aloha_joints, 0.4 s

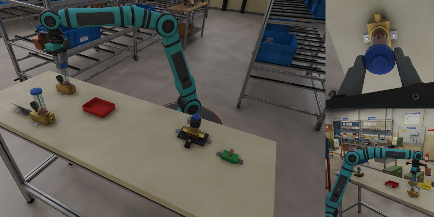R joints 64 17 75 0 89 38, 400 -686 161, 0 0 -100, 98 -20 0, 43. Base. Camera 1328 -41 620, -82 -10 -57, -15 99 5
[1.113, 0.290, 1.305, 0.007, 1.545, 0.658, 0.39, 0.000, 0.000, 0.000]

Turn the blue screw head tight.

[1.112, 0.294, 1.299, 0.004, 1.549, 1.342, 0.30, 0.000, 0.000, 0.000]
